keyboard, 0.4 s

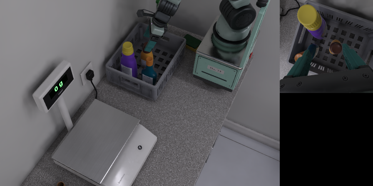R 22 1112 1057, -37 93 -1, -3 0 100, 78. Camera 1334, -1 82 57, 100 1 0

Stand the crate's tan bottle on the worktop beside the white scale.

> a1 f2 w3 q1
